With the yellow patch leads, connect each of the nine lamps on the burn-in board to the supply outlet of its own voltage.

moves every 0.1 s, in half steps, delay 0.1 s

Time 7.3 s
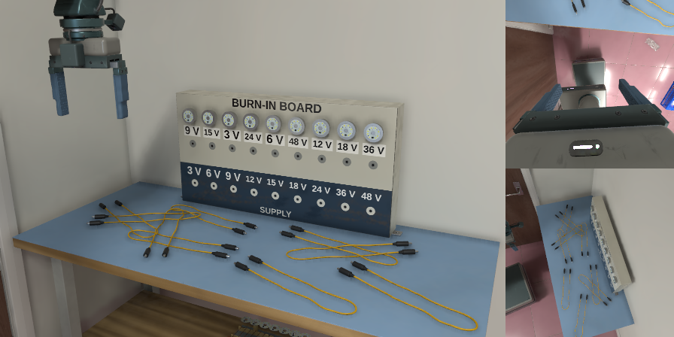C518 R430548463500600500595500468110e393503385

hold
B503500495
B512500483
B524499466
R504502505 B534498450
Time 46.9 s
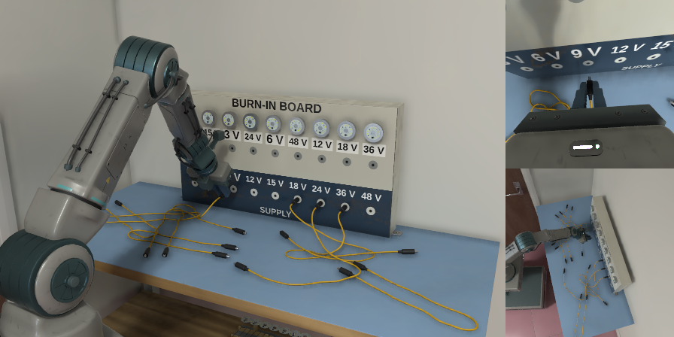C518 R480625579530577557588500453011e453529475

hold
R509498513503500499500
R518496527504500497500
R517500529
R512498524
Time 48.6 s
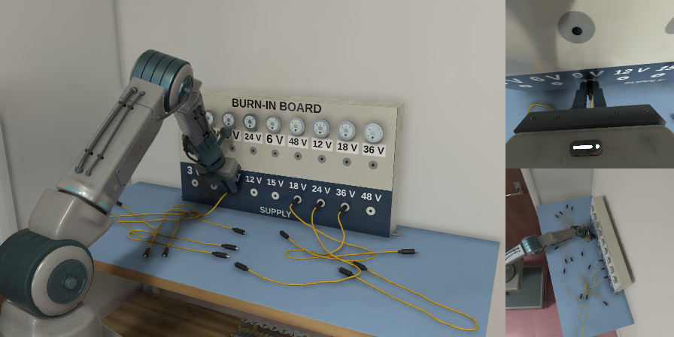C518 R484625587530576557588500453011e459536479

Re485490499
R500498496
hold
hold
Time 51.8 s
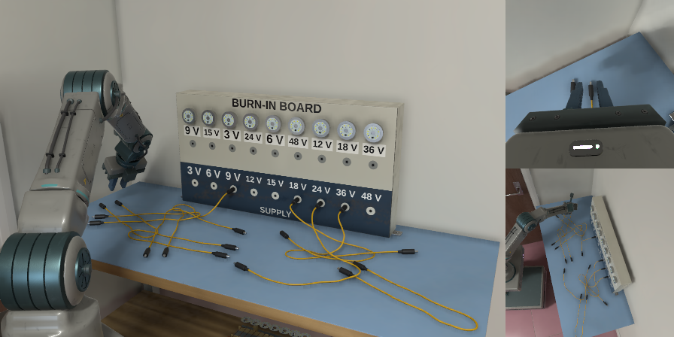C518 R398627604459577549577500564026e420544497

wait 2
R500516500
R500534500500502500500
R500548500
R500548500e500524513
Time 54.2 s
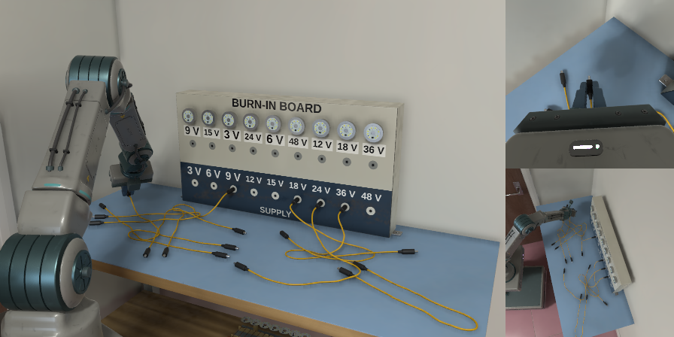C518 R409630597472572563592500540011e426537491

R562490475503540499500
R562490480503540499500
R565490484502542501500e531486482
R565490488500542500500e502486487
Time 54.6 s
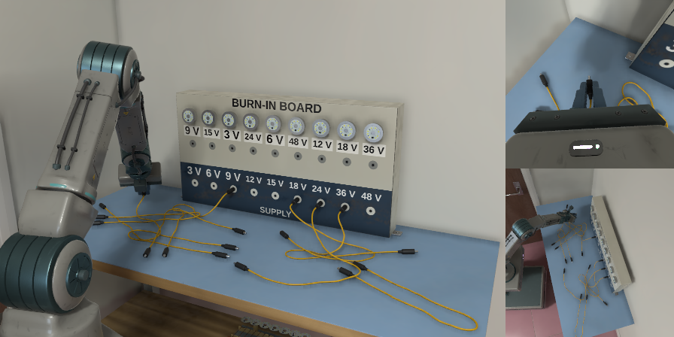C518 R423627592493571570599500510011e434531484

R561490491496540498500e479488494
R558494492494540499500e481494497
R560496492493540501500
R561496495493540501500
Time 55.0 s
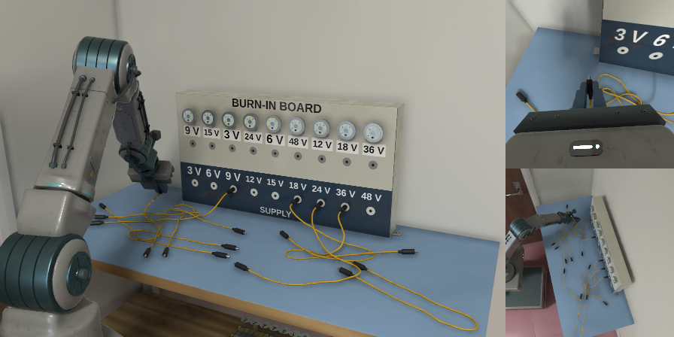C518 R436625590514573567598500479011e433529482

R559498499492538503500
R553500511494530504500
R543500522496520503500
R525500522497510501500
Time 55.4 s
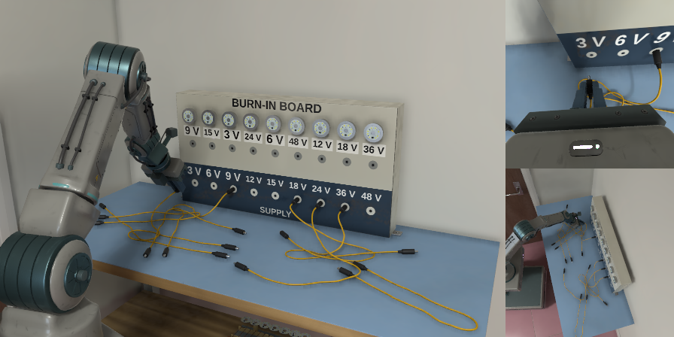C518 R448625592529576558590500455011e437532484

R511500514
R504500506501500498500
R503498504
hold
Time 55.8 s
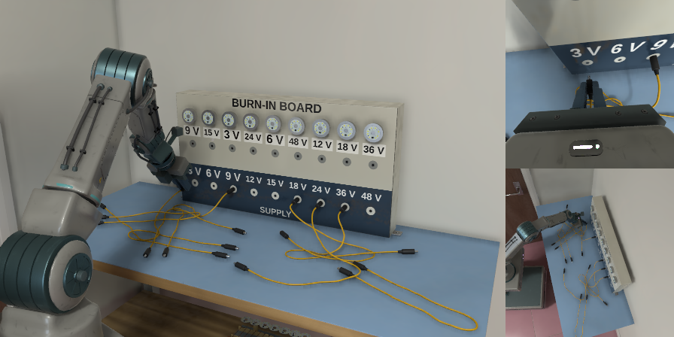C518 R451625594530577557588500453011e439535487

hold
hold
hold
R507498513502500501500
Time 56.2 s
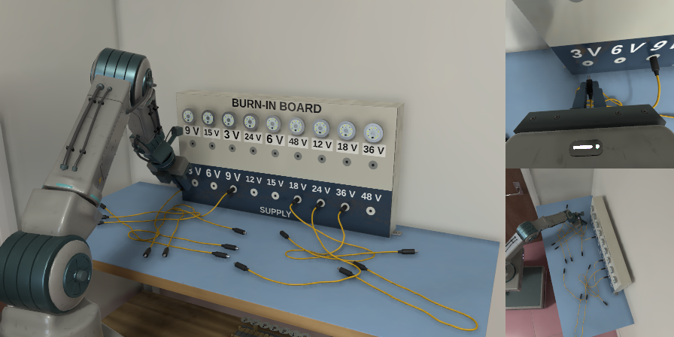C518 R451625594531576557588500453011e439535487

R514498525
R515500528
R511500522
R509498518
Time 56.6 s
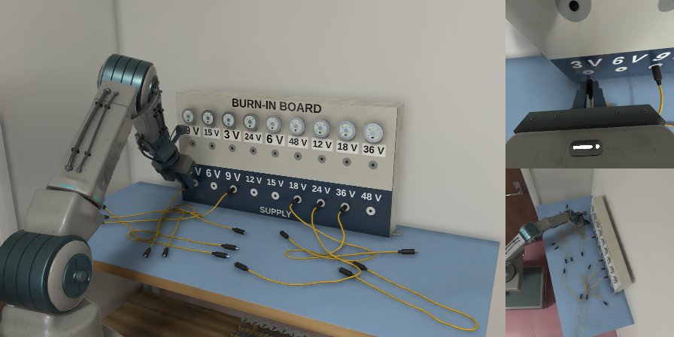C518 R453625599530576557588500453011e441538489

R511500519
R509498513503500499500
hold
hold
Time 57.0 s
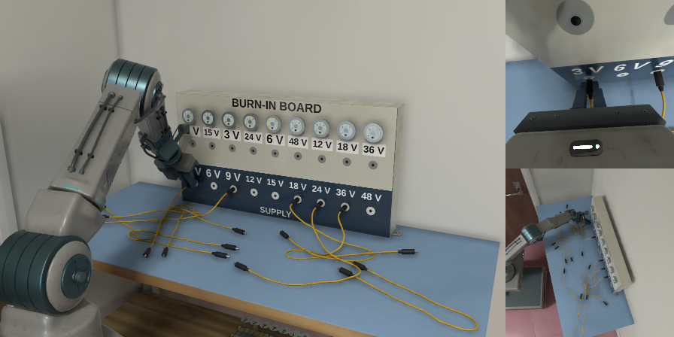C518 R454625601530576557588500453011e442540491

hold
R508498515
R511498522
R511498522
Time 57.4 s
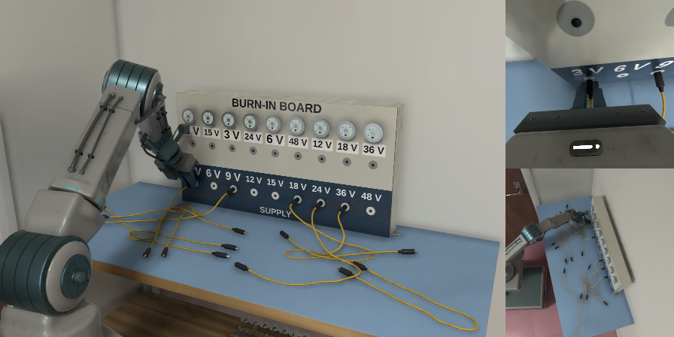C518 R455625602530577557588500453011e442541491

R507498513
R504498506
R499498497
R498498495
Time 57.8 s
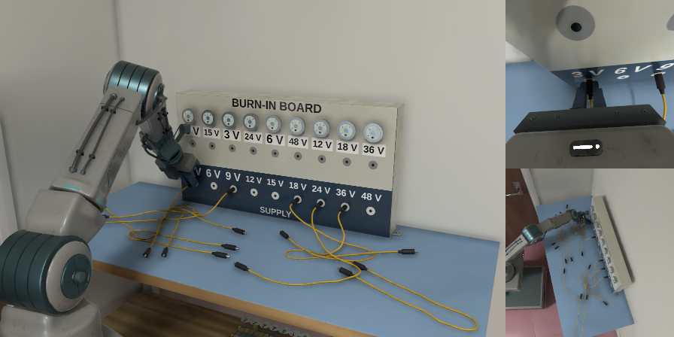C518 R455625603530576557588500453011e443541491

hold
hold
R500498496498500499515
hold
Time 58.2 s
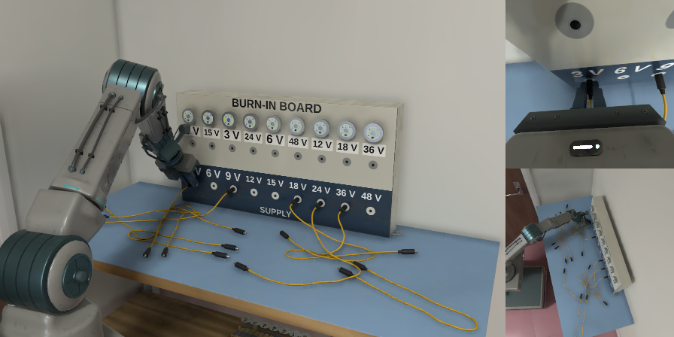C518 R455625602530576558588500453016e442541491

hold
R500500500
R499496497
R490478484
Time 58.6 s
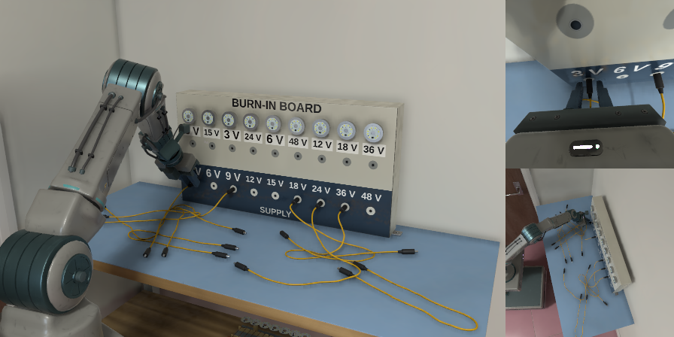C518 R455625602530576558588500453026e442540491

R477460466502496501500e482454466
R451460450506482496500e471438451
R432476445510468494500e465436446
R437492457508466497500e467454459
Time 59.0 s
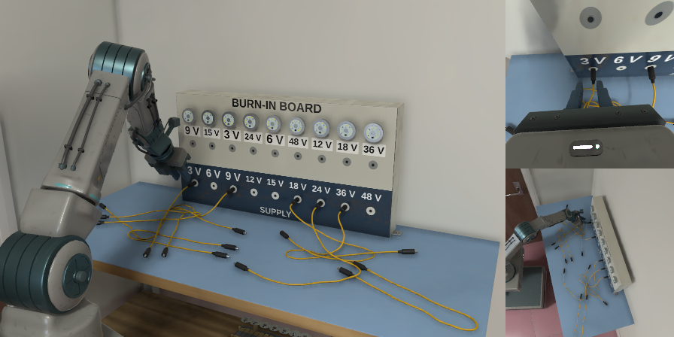C518 R447618594526573563592500462026e439532484

R454500472506472501500e472474475
R464506482505476498500e474484485
R464506482505478498500e487488486
R462504478504476500500
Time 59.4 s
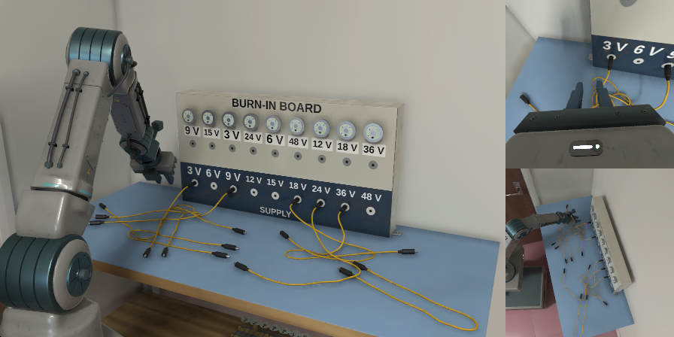C518 R437618588513570571598499482026e432524477

R454506476506466501500
R447506477506458501500
R441502479506452501500
R434500480505446503500
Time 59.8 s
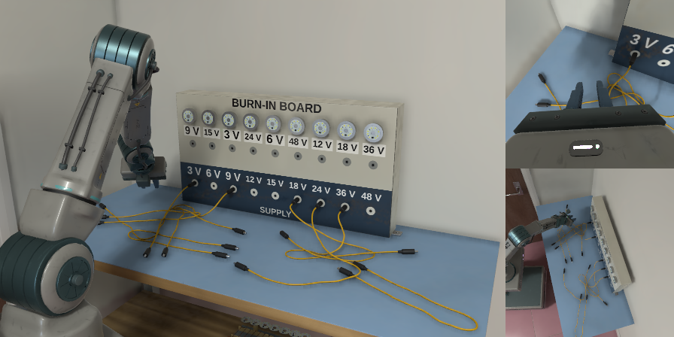C518 R426620582494567574600500509026e443524474

R439500482504444502500
R446502488502442501500
R446502491498442499500
R452502493496444498500
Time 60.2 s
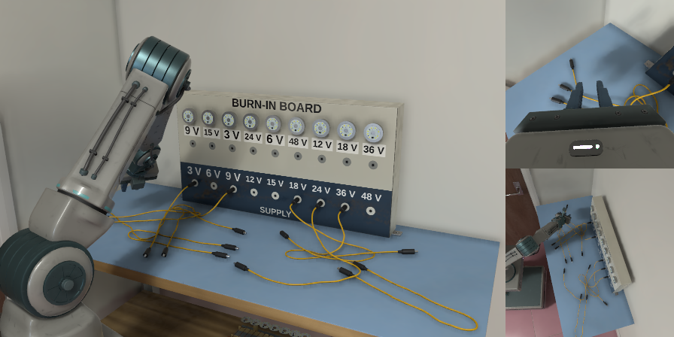C518 R413621579463566565587500549026e459530473

R453502496496444498500
R456504498496444495500e493528537
R459504497495444493500e481528542
R458504499495444493500e477534545
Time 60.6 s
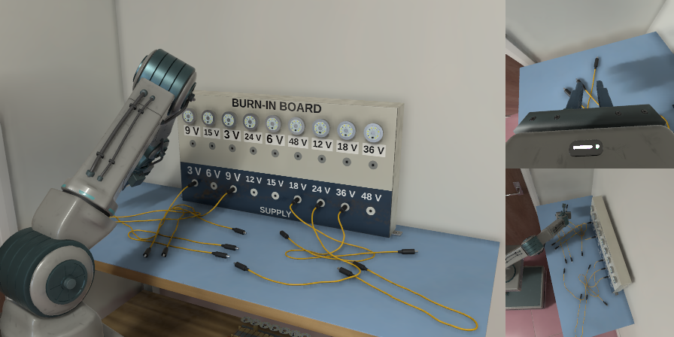C518 R403621578442570543559500581026e460536479

R462510499495446493500
R462512501496446491500
R469518500498452490500
R478528500499464493500
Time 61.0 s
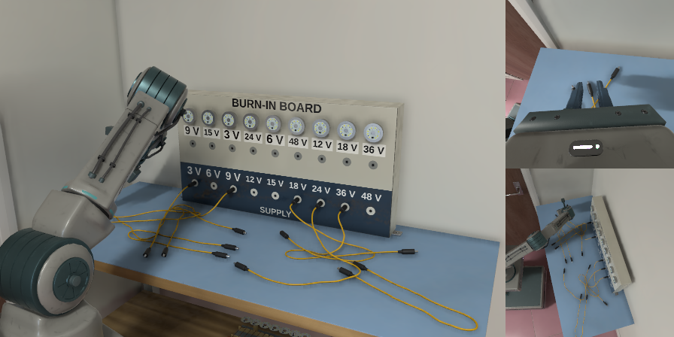C518 R394623578435575514521500598026e454545489

R487526500499480497500
R493516501
R500506500500498500500
hold
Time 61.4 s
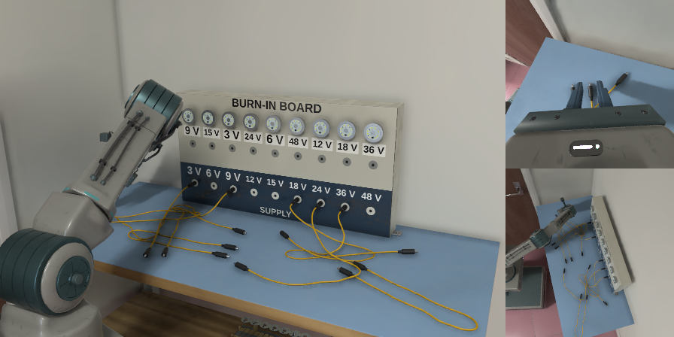C518 R392628578436576505508500600026e451552495

R500502500
hold
hold
R501516498500498500500
R502532496500496500500
